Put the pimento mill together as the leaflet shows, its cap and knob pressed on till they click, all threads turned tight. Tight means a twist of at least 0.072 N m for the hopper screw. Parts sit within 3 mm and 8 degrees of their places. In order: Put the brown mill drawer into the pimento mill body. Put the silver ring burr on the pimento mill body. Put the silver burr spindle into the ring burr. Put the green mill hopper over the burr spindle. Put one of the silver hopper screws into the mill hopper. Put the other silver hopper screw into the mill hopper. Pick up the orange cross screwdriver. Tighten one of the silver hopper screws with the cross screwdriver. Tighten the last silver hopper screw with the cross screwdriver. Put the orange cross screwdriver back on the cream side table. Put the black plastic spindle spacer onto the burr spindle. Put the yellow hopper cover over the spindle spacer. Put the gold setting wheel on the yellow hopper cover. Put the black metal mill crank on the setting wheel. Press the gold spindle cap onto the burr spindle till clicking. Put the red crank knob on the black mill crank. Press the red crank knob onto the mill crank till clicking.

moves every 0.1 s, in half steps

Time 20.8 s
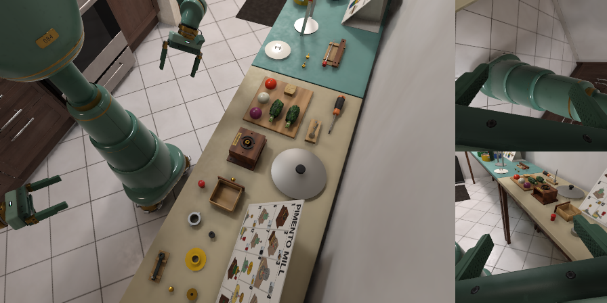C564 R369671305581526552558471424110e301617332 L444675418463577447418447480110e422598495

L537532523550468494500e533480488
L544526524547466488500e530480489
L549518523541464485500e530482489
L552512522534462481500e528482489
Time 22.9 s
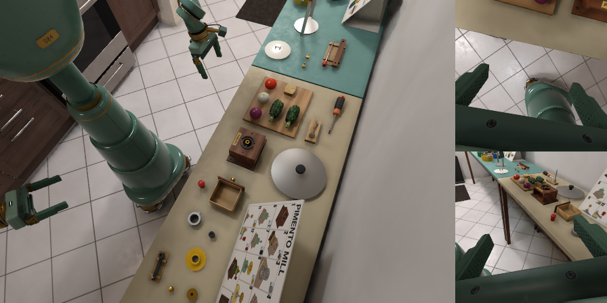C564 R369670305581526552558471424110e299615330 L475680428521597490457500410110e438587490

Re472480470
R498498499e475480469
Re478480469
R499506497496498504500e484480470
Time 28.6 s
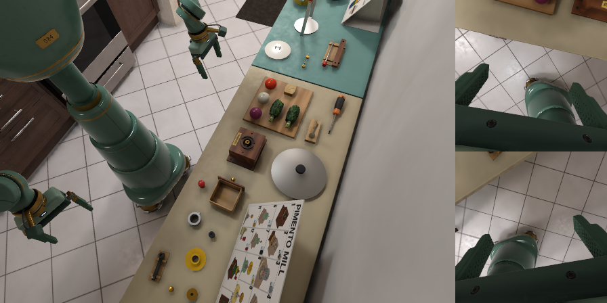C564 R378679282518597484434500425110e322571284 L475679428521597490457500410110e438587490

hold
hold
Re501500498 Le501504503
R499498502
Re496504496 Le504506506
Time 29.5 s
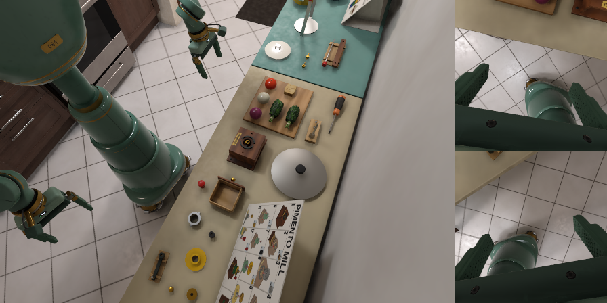C564 R378679282519597484434500425110e320572283 L475679428521597490457500410110e439589492

Re492508494 Le504510509
Re492510494 Le504512509
Re491510495 Le504514509
Re489512495 Le504514509
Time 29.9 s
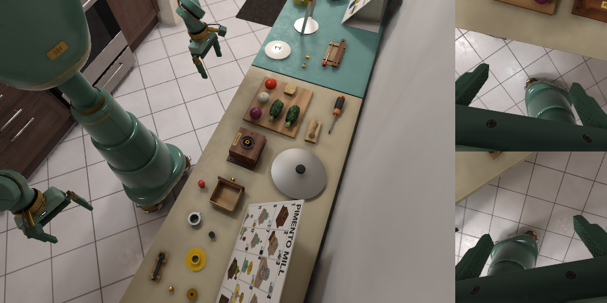C564 R378679282519597484434500425110e318574282 L475679428521597490457500410110e439592494

Re489514495 Le504514509
Re489514495 Le504516509
Re487514495 L501498498e504518509
Re487516495 Le504520509
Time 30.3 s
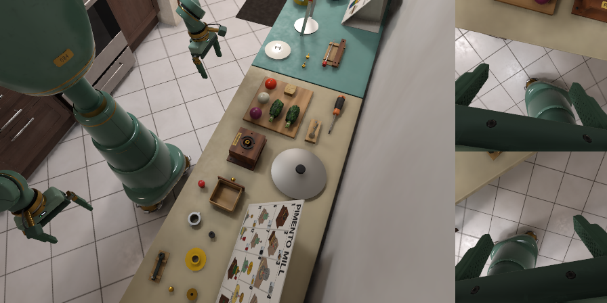C564 R378679282519597484434500425110e315577281 L475679428521597490456500410110e440595496

Re487518495 Le504518511
Re487518495 Le504518511
Re487518495 Le504520509
Re486520497 Le504520509
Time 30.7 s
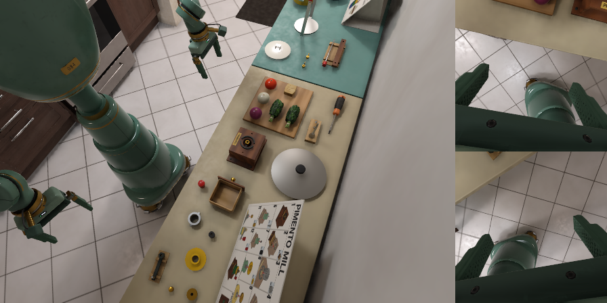C564 R378679282519597484434500425110e312581280 L475679428522597490457500410110e441599498

Re486522497 Le504520509
Re486522497 Le504522509
R500498500e486524497 Le503524508
Re485524499 Le503522508
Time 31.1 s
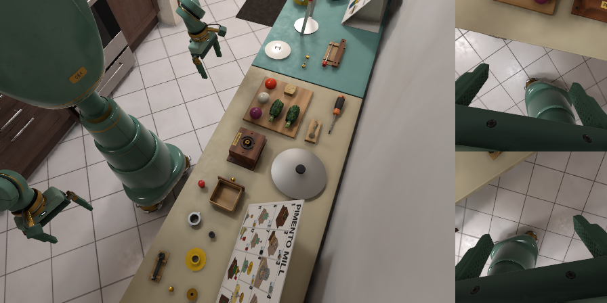C564 R378679282519597484434500425110e309586279 L475679428522597490456500410110e442604500

Re487524498 Le504522506
Re487526498 L500500500e504524506
Re487528500 Le504524506
R502500501e487528500 Le504524506
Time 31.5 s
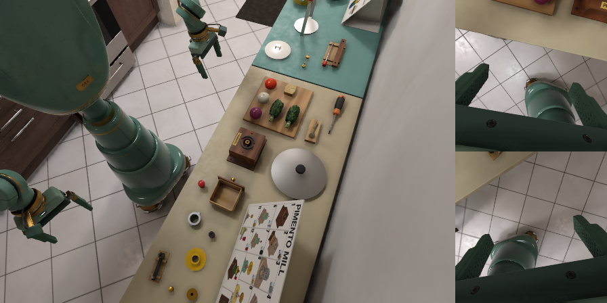C564 R378679282519597484434500425110e305591279 L475679428522597490456500410110e443609502

Re488528501 Le504526506
R500500500e487530500 L500500500e502528505
Re488530501 Le503526504
Re489528499 L500500500e503524504
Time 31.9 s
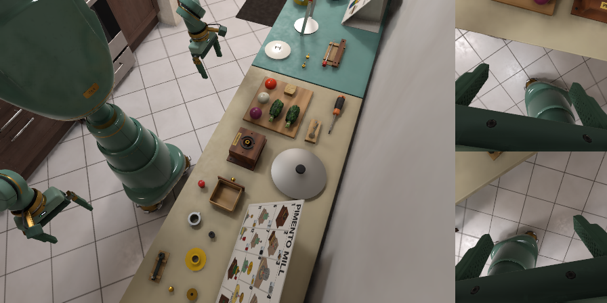C564 R378679282519597484434500425110e302597279 L475679428522597490456500410110e443615503

Re491528500 Le503524504
Re491528500 Le503524504
Re493528501 Le504524502
Re493528501 L500500500e504524502
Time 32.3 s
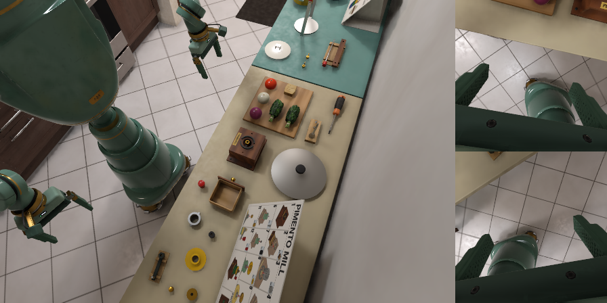C564 R378679282519597484434500425110e300603279 L475679428522597490456500410110e444620504

Re494528499 Le504522502
Re494528499 Le504522502
Re496528500 Le504524502
Re496530500 L500500500e504526502
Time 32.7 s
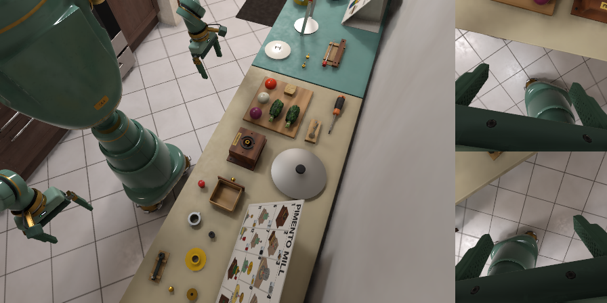C564 R378679282519597483434500425110e298609279 L475679428522597490456500410110e444625504

Re496530500 Le504526500
Re496530498 Le504526500
Re498530499 Le504524500
Re498528499 Le504524500
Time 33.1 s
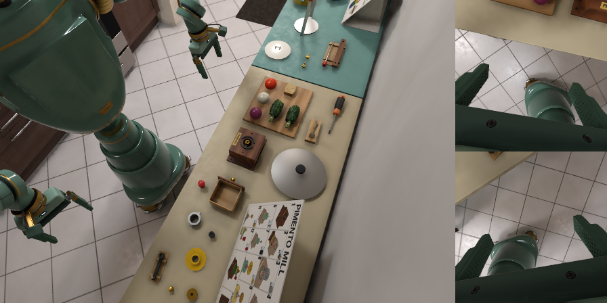C564 R378679282518597483434500425110e297616279 L475679428522597490456500410110e445630504

Re498528499 Le505524498
R500502500e501528498 Le505526498
Re501528498 Le505526498
Re501528498 Le505524498
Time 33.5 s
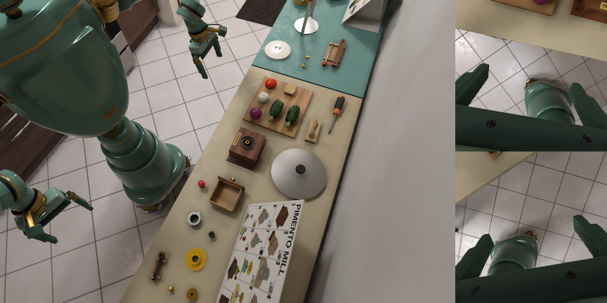C564 R378679282519597483434500425110e296622279 L475679428522597490456500410110e446636504

R499500502502500501500e501526498 L500502500e506522496
Re501524498 Le506522496
R500500500e501524498 Le506522496
Re504524497 Le507522499
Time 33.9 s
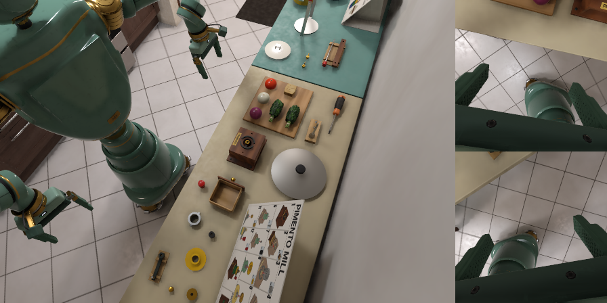C564 R378679282518597484434500425110e296628279 L475679428522597490456500410110e448640503

Re504528497 Le509526496
Re504526497 Le507524495
R500500500e504518497 Le506516496
Re504514497
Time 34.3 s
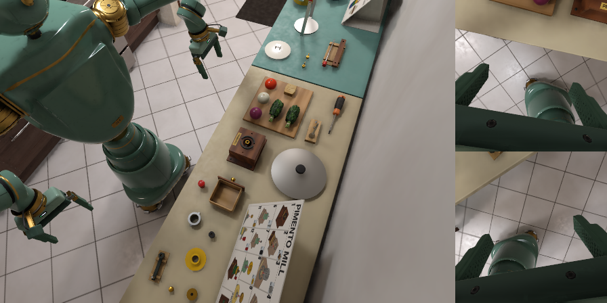C564 R378679282518597484434500425110e297633278 L475679428522597490456500410110e449645503

hold
R500502500e503506499 Le504510497
Re503506499 L500502500
hold
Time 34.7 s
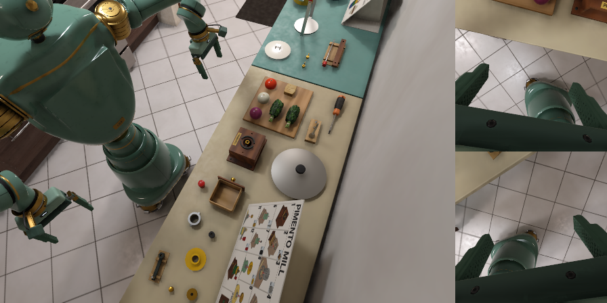C564 R378680282518597484434500425110e297635278 L475680428522597490456500410110e450647502

hold
hold
hold
hold
hold
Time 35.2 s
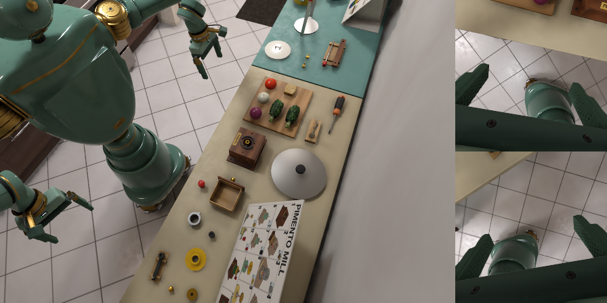C564 R378679282518597484434500425110e297635278 L475679428522597490456500410110e450647502

B502502501
B506504503
B511507505
B515510507
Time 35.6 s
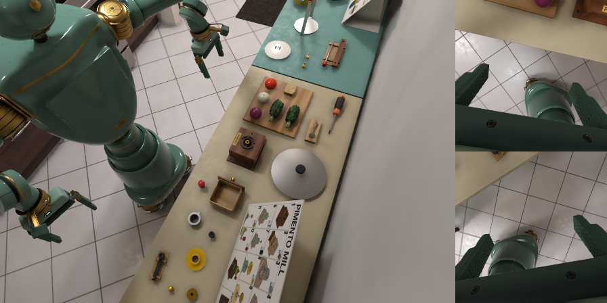C564 R382679283518597484434500425110e301635278 L478679429522597490457500410110e452647503

B518513509
B521515511
B524517512
B526519513
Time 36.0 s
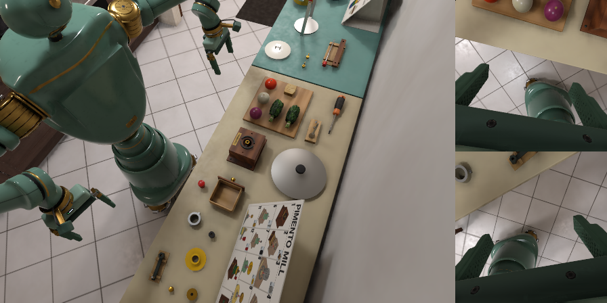C564 R397679284519597485437500423110e317635277 L488679434522597491460500408110e460647507

B528520514
B529521515
B530521515
B530521514
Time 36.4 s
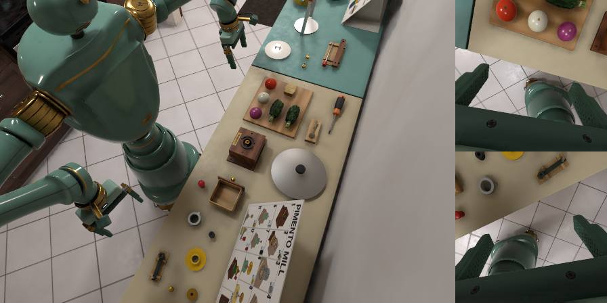C564 R418679287519597486440500420110e338635276 L502680441522597492464500407110e471647513

B529521514
B527520514
B525518513
B523516511
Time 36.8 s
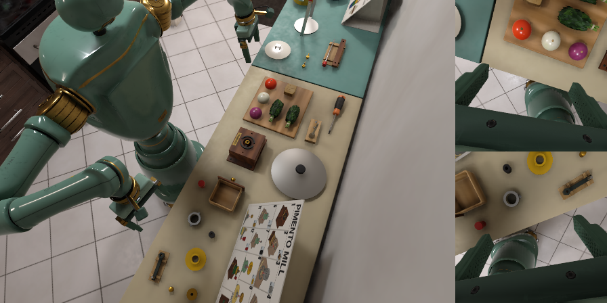C564 R438679291520597486444500417110e358635277 L516680448523597493468500405110e481647518

B520514510
B517512508
B513509506
B509506505
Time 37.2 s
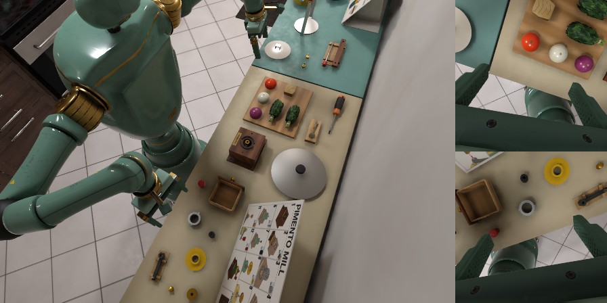C564 R450680294520597487446500416110e371635278 L524680453523597493470500405110e488647522

hold
hold
hold
hold
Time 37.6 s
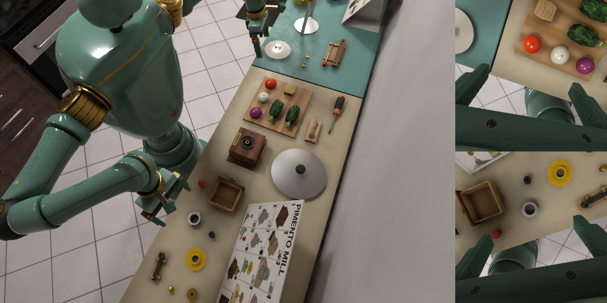C564 R451680294520597487446500416110e372635278 L525679454523597493471500404110e489647523

hold
R515510514502514501460
R530524529506530501460
R548538542510546503460
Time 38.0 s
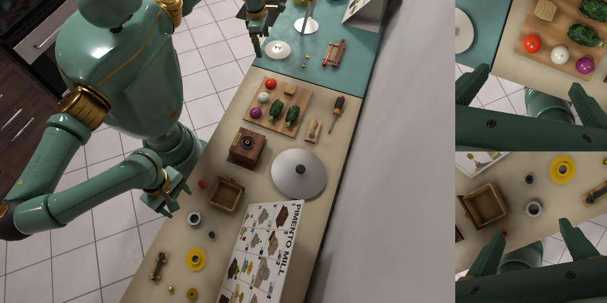C564 R455682297518597487437501422070e378633277 L525679454523597493471500404110e488647523

R561546551510558503475
R569552559510564503500
R571552563510566503500
R571554563508568502500
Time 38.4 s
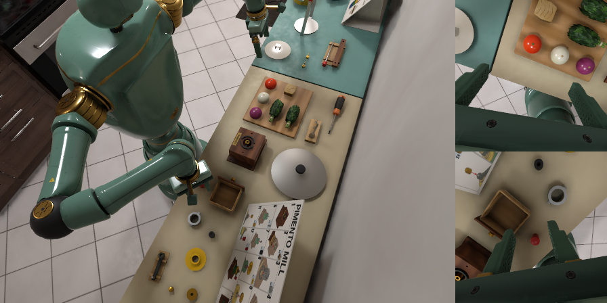C564 R469693309509599488409504459045e402633278 L525680454523597493471500404110e489647523

R571554563506568501500
R569554562505568503500e607528541
R569552562503568504500
R568550561501566503500
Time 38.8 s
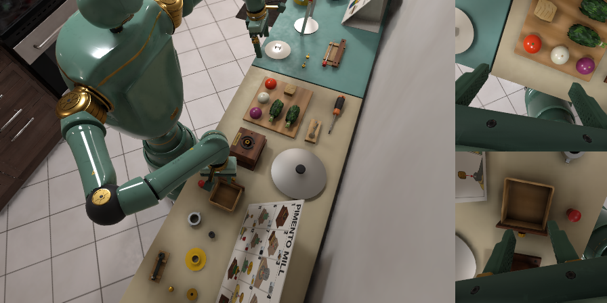C564 R484705323500599489400501509045e426639287 L525680454523597493471500404110e489647523

R561548556502560501500
R542544537502542501500
R521536515500522500500
R507520504
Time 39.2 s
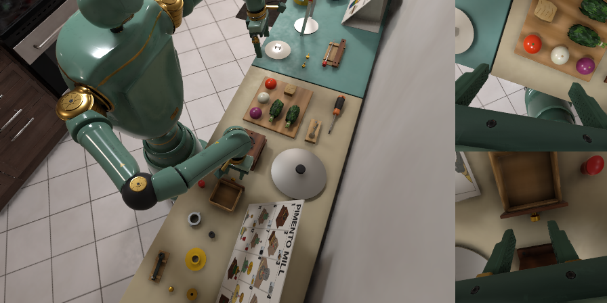C564 R494715331495599490409499541045e438647296 L525680454523597493471500404110e489647523

hold
hold
hold
hold
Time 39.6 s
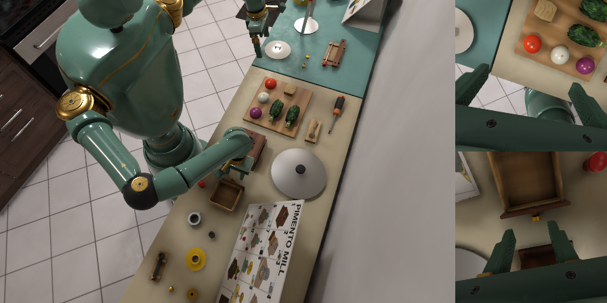C564 R494715331496599490409500541045e438647296 L525680454523597493471500404110e489647523

R496518500500502500500
R490540502
R488552501
R489554499
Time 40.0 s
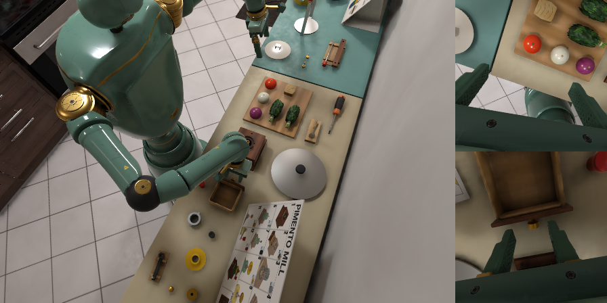C564 R493724331495599490409500542045e438652296 L525680454523597493471500404110e489647523

R493552496
R496548496
R497538496
R496528498
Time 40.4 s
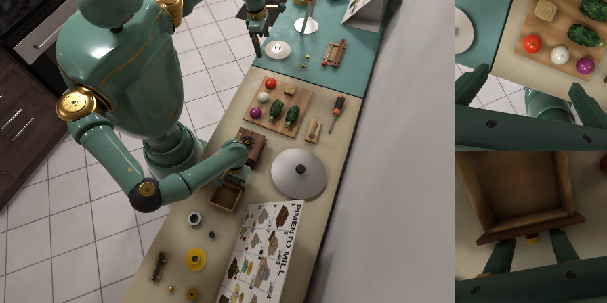C564 R492734331495599490409500542045e437658297 L525680454523597493471500404110e489647523

R498514499
hold
R500498500
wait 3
R500498500500500500460
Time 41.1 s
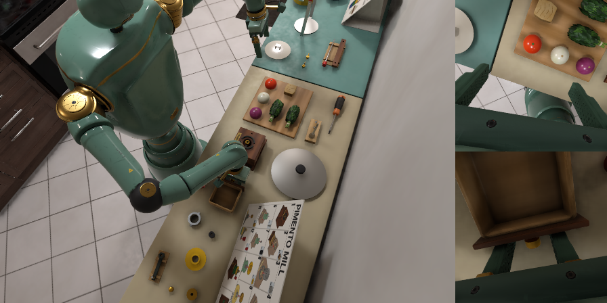C564 R492735330495599490409500542045e437659297 L525680454523597493471500404110e489647523

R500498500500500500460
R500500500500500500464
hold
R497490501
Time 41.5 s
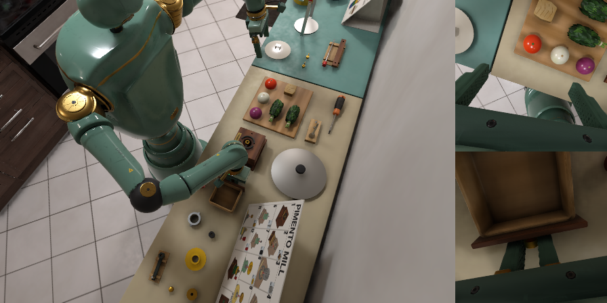C564 R492735330495599490409500542017e437659297 L525680454523597493471500404110e489647523

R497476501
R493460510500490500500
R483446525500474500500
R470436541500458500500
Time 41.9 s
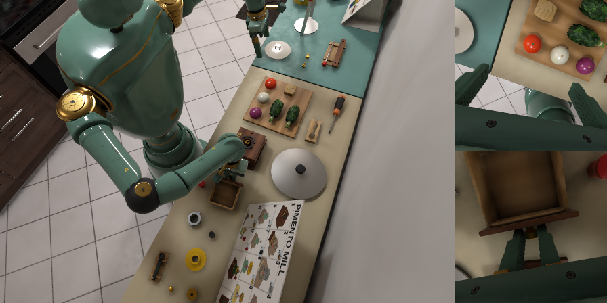C564 R489725334497599490404500529019e437654295 L525680454523597493471500404110e489647523

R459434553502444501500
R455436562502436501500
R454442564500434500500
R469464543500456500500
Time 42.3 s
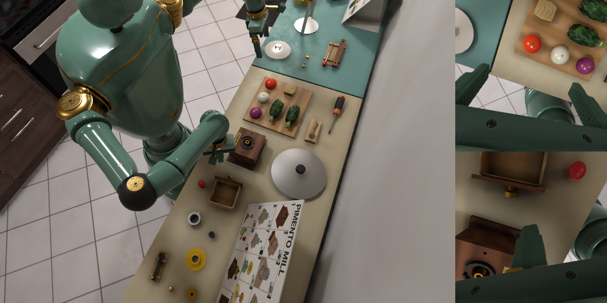C564 R480712347503599490401501484000e437644295 L525680454523597493471500404110e489647523

R487488516
hold
R500500500500500500540
R510500489500512500540
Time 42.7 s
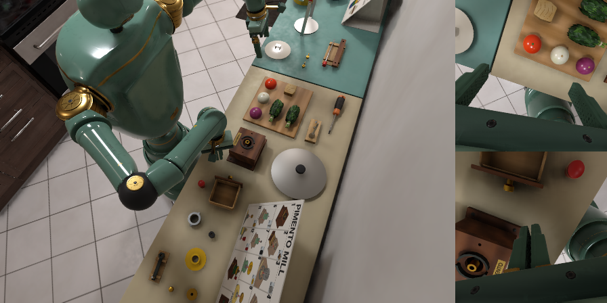C564 R480712347503599490402501483019e437643295 L525680453523597493471500404110e489647523

R524502470500530500540
R542514447500550500511
R557528432500566500500
R547540443499556502500
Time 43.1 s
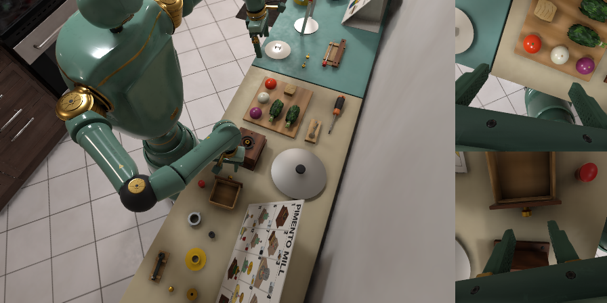C564 R490716336498599490402500522045e437647295 L525680453523597493471500404110e489647523

R523548467500532500500
R506538488498512499500
hold
R500502500
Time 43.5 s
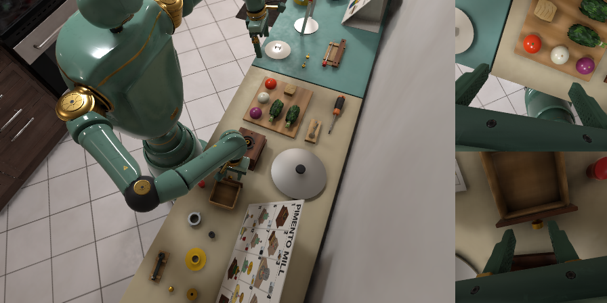C564 R492722333496599490405500531045e437651296 L525680454523597493471500404110e489647523

hold
hold
R494508504
R486522506501500498500
R485538503
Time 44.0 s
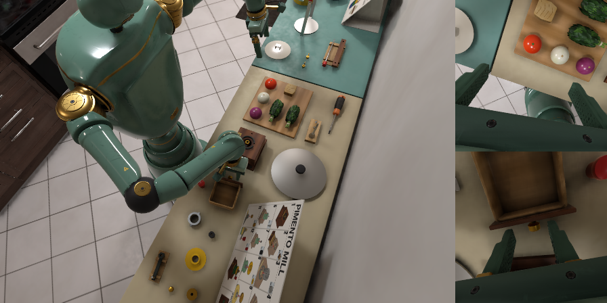C564 R490726334497599490405500531045e437653295 L525680454523597493471500404110e489647523

R490546497
R496544496
R499534497
R499520497
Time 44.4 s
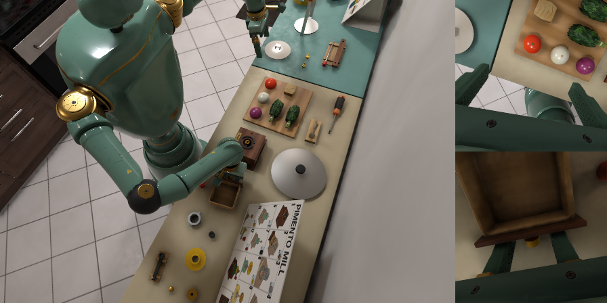C564 R489735333497599490405500531045e436658296 L525680454523597493471500404110e489647523

hold
hold
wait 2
R500500500500500500460
R500500500500500500460
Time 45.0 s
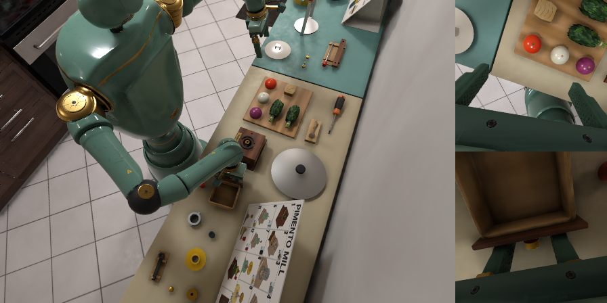C564 R489735333497599490405500531033e436659296 L525680454523597493471500404110e489647523

R500498500500500500467
R500498500
R500494500
R499480502500498500500
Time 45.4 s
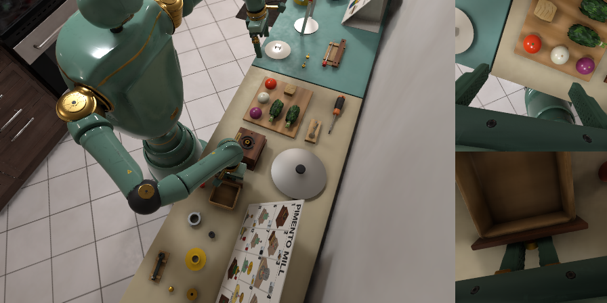C564 R489735333497599490405500531017e436659296 L525680454523597493471500404110e489647523

R501460507500496500500
R504438522500488500500
R508422538500476500500
R501418556500460500500
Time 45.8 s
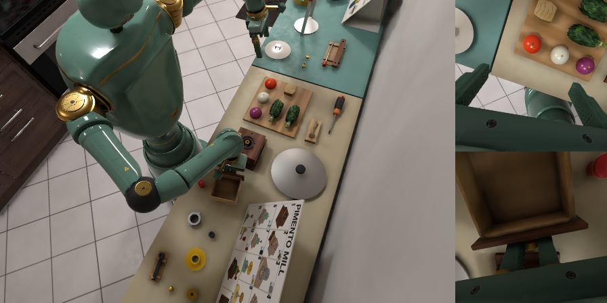C564 R490723337499600490402501521017e438652296 L525680453523597493471500404110e489647523

R488420568500448500500
R461430563499440502500
R439448550499438502500
R439480527501452503500
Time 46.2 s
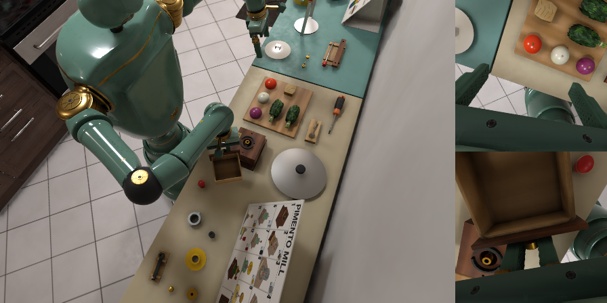C564 R483708350503599489402501478017e440641298 L525680454523597493471500404110e489647523

R456504511502470501500
R479508503
R493502501
R497500501499500502500
